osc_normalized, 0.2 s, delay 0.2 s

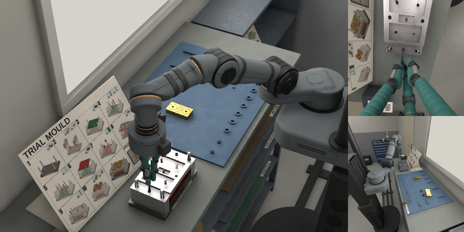R 405 525 158, 1 0 -100, -69 -73 -1, 9. Base. Camera -126 1411 1331, 34 -66 -67, -89 -45 -1

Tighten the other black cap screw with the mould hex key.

[0.045, -0.006, -0.001, 0.008, 0.015, -0.697, 1.00, 0.000, 0.000, 0.000]
